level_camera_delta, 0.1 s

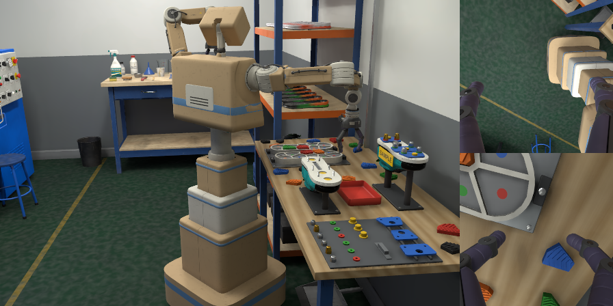R 523 578 1876, -1 100 1, 94 0 34, 75, tips 0 -46 146, 0 45 146. L -103 264 2461, 0 100 0, 68 0 -73, 126, tips 0 75 146, 0 -74 147. Base. Camera 649, -1 30 95, 100 2 0

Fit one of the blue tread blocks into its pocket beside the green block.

R546505462499533499499t500500500i500500500 L500500500500500500500 B500500500
